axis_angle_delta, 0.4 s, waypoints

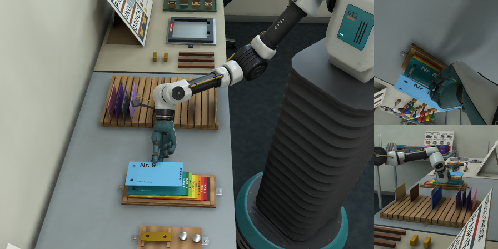R 618 -221 893, 69 71 -9, -10 -3 -99, 0, tips 15 41 123, 24 53 125, 6 54 124, -10 43 56, -22 42 51. Base. Camera 976 411 1853, -41 -54 -74, -79 61 0

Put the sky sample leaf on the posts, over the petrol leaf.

position: 0.0 0.0 -1.2; rotation: -0.97 -0.17 -0.17 0.1; thumb: 0.2 1.6 -0.7; index: -0.2 -0.9 -0.4; middle: -0.1 -0.8 -0.4; ring: 0.0 0.0 0.0; little: 0.0 0.0 0.0
base: 0.0 0.0 0.0
